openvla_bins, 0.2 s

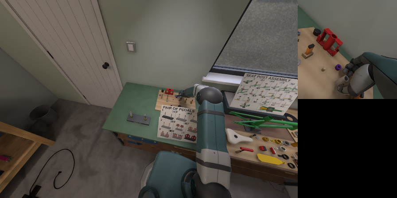R 321 -10 1025, 0 62 79, 19 -77 61, 30, tips 15 25 125, 24 69 125, 6 69 125. Base. Head 25 52. Camera 858, 0 -62 -79

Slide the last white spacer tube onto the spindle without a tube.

128 128 128 128 128 128 52 128 134 128 128 124 128 128 125 128 128 128 128 128 128
